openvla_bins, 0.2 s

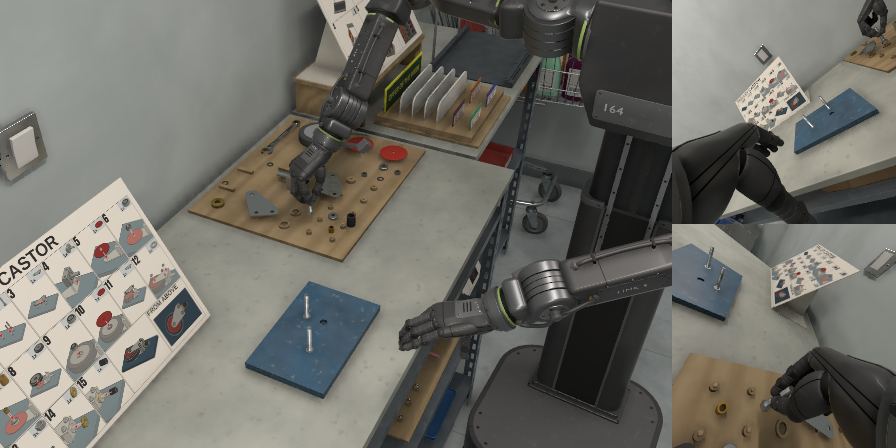R -54 -52 1476, 0 79 61, -84 33 -43, 0, tips 13 32 104, 20 43 105, 6 46 105, -8 34 52, -18 34 47. L 152 186 1102, -29 74 61, 95 30 9, 81, tips 13 10 103, 18 -89 104, 3 -90 105, -11 -90 102, -24 -88 86. Base. Camera 938, 0 -79 -61

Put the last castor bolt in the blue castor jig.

133 153 93 128 127 128 0 128 128 128 128 128 128 128 128 128 128 128 128 128 128 128 128 128 128 128 128 128 255 128 128 128 128 128 128 128 128 128 128 128 128 128 128 128 128 128 128
